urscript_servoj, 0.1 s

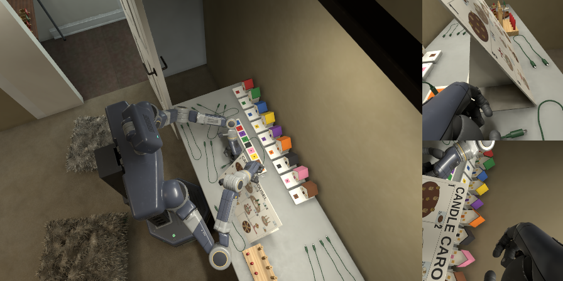R joints 67 78 -73 121 60 -66 -21, 497 -216 353, 56 -32 -76, 50 87 -1, 12, tips 17 28 106, 17 66 108, 6 44 74, -10 40 66, -21 39 60. L joints 26 45 -68 62 87 -76 -42, 444 20 77, -45 -14 -88, -29 96 0, 12, tips 17 -28 106, 18 -65 108, 6 -44 74, -10 -40 66, -21 -39 60. Torso joints 619. Base. Camera 155 -547 1607, 14 42 -89, 93 -37 -3
servoj([1.1679, 1.3549, -1.2678, 2.1193, 1.0518, -1.1599, -0.3748]) # right
rq_move(224) # right
set_thumb([0.017, 0.028, 0.106]) # right
set_index([0.017, 0.066, 0.108]) # right
set_middle([0.006, 0.044, 0.074]) # right
set_ring([-0.010, 0.040, 0.066]) # right
set_little([-0.021, 0.039, 0.060]) # right
servoj([0.4584, 0.7931, -1.1923, 1.0800, 1.5157, -1.3274, -0.7402]) # left
rq_move(224) # left
set_thumb([0.017, -0.028, 0.106]) # left
set_index([0.018, -0.065, 0.108]) # left
set_middle([0.006, -0.044, 0.074]) # left
set_ring([-0.010, -0.040, 0.066]) # left
set_little([-0.021, -0.039, 0.060]) # left
set_torso([0.619])
set_base([0.000, 0.000, 0.0000])

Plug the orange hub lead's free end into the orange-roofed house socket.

servoj([0.4532, 0.7387, -1.2143, 1.0660, 1.4929, -1.3099, -0.8109]) # left
set_ring([-0.010, -0.041, 0.066]) # left
set_base([0.000, 0.000, 0.0001])
